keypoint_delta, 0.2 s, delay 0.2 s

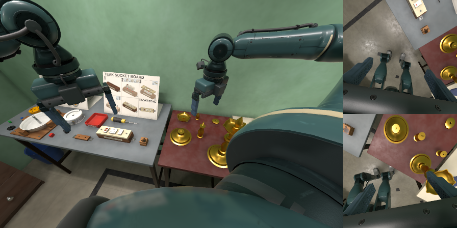R 135 294 358, 0 100 0, 84 0 55, 110. L -222 230 234, 0 100 0, 84 0 54, 110. Base. Camera 673, 0 68 73, 100 0 0

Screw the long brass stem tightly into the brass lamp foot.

R500500500500500501500501501 L500500501501500499501500499 B509447598
